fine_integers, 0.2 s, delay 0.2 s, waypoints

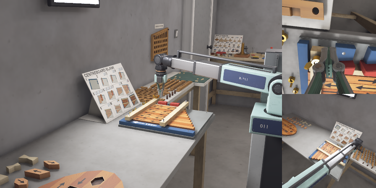R -190 -703 941, 0 0 -100, -14 99 0, 0. Base. Camera 1554 -30 1440, -88 -41 -26, -42 91 0
-18962,-70271,94056,2231,-31316,57,0,0,0,0

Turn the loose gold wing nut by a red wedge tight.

-14518,-71285,94048,2304,-31305,33,0,49,5,-1
